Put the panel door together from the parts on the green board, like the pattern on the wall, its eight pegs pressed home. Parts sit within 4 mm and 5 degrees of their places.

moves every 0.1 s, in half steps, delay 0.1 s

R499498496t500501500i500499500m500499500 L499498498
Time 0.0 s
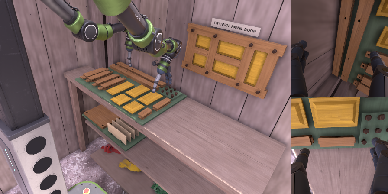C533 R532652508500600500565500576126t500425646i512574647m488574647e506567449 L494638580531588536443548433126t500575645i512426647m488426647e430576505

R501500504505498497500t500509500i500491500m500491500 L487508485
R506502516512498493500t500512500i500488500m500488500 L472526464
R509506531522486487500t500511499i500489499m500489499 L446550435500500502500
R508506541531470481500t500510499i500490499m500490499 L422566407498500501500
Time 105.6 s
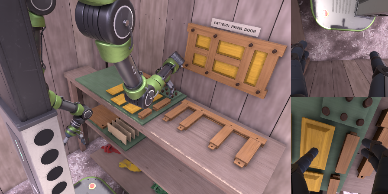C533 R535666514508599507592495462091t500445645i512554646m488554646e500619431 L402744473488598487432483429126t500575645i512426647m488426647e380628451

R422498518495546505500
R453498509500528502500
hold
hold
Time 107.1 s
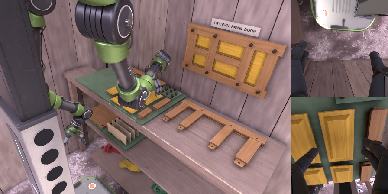C533 R518666519502600498572497431091t500445645i512554646m488554646e494621430 L402744473488598487432483429126t500575645i512426647m488426647e380628451

R500536500
R500546500
R500550500
R500546498
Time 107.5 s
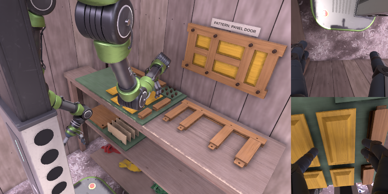C533 R518671519502600498572497431091t500445645i512554646m488554646e494621429 L402744473488598487432483429126t500575645i512426647m488426647e380628451

R499536498
R499526498
R499516498
hold
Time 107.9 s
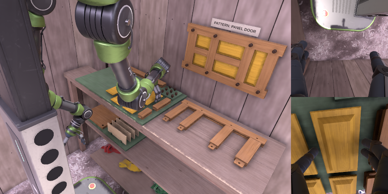C533 R518677519502600498572497430091t500445645i512554646m488554646e494621429 L402744473488598487432483429126t500575645i512426647m488426647e380628451

hold
hold
Rt500505500i500495500m500495500
Rt500512500i500488500m500488500
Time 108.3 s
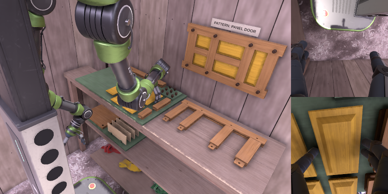C533 R518678519502600498572497431091t500445645i512554646m488554646e494621429 L402744473488598487432483429126t500575645i512426647m488426647e380628451

Rt500507501i500495501m500495501
Rt500502500i500499500m500499500
Rt500510500i500493500m500493500
Rt500519498i500485499m500485499
Rt500525497i500481499m500481499
Ri500481499m500481499
Rt500524497i500479498m500479498
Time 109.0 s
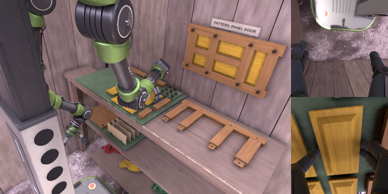C533 R518679519502600498572497431078t500453645i512548646m488548646e494621429 L402744473488598487432483429126t500575645i512426647m488426647e380628451

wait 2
R500488498
R500476498
R501454494502502500500
R506440485500508500500
R515432463500518500500
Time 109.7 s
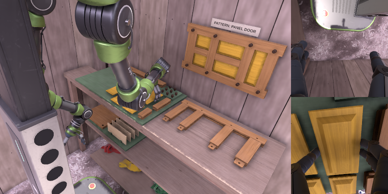C533 R518676519502600498572497430078t500453645i512548646m488548646e494621429 L402744473488598487432482429126t500575645i512426647m488426647e380628451

R528436437500532500500
R542450405500546500500
R554466381500560500500
R562482363500570500500
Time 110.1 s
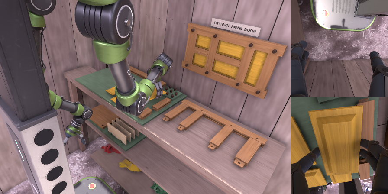C533 R522666511502600498561498421078t500453645i512548646m488548646e492624422 L402744473488598487432482429126t500575645i512426647m488426647e380628451

R567490354500574500500
R568496350500576500500
R568498350498578500500
R568498350498578500500
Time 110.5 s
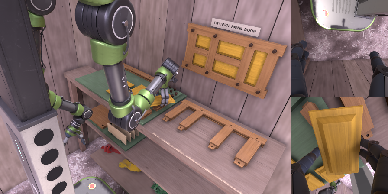C533 R532664488500600498526498403078t500453645i512548646m488548646e487629405 L402744473488598487432483429126t500575645i512426647m488426647e380628451

R568498350498578500500
R570498348498578500500
R570500348498578500500
R570500348499578498500
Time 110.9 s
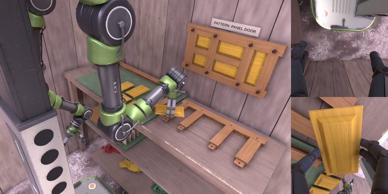C533 R543663465499600498483498402078t500453645i512548646m488548646e478631393 L402744473488598487432483429126t500575645i512426647m488426647e381628451

R568504350499576498500
R563512361499566498500
R557524374498554500500
R545542398498538500500
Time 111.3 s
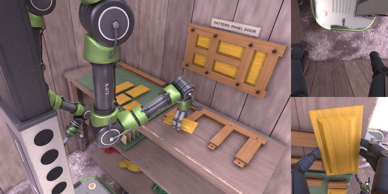C533 R554664441498600499444498417078t500453645i512548646m488548646e471630389 L402744473488598487432483429126t500575645i512426647m488426647e381628451

R535558422498522500500
R523568448
R514568468
R506560483
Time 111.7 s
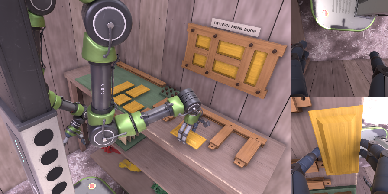C533 R560672427498600499431498428078t500453645i512548646m488548646e468630389 L402744473488598487432483429126t500575645i512426647m488426647e380628451

R502548492
R501532496
R500518498
hold
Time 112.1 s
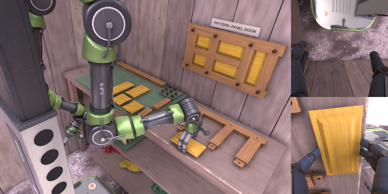C533 R561681425498600498431497428078t500453645i512548646m488548646e468630389 L402744473488598487432483429126t500575645i512426647m488426647e380628451

hold
hold
R501500504
R506500510
R511500515
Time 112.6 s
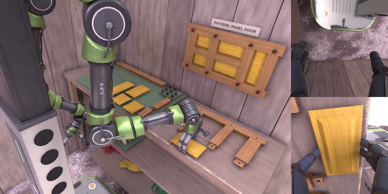C533 R561682425498600498431497428078t500453645i512548646m488548646e468630389 L402744473488598487432483429126t500575645i512426647m488426647e381628451

R516500520
R519500523
R521500524
R527500531
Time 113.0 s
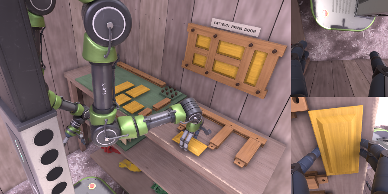C533 R564682428498600498431497428078t500453645i512548646m488548646e471630390 L402744473488598487432483429126t500575645i512426647m488426647e381628451

R536500538500502500500
R546500548
R551500554
R554500556
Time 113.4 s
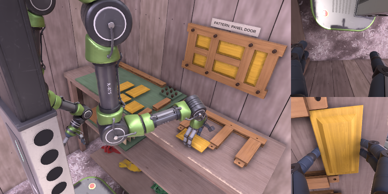C533 R570682434498600498430497428078t500453645i512548646m488548646e477631392 L402744473488598488432483429126t500575645i512426647m488426647e381628451

R556500559
R556500559
R556500559
R554500558
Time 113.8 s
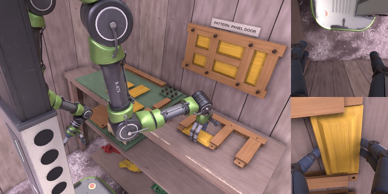C533 R579682444498600498430497428078t500453645i512548646m488548646e488630397 L402744473488598487432483429126t500575645i512426647m488426647e380628451

R554500558
R553500560
R554500558
R545500550
